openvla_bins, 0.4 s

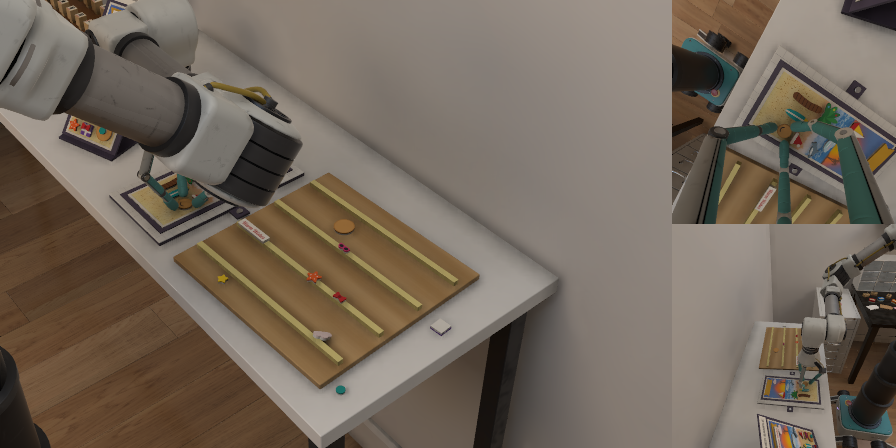R -230 -39 1435, -1 76 65, 74 -43 52, 24, tips 0 -19 199, 16 9 200, -16 9 199. Base. Camera 925, 0 -76 -65

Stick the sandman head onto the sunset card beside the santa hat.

128 129 129 128 128 128 34 128 129 128 126 128 128 129 127 128 128 128 128
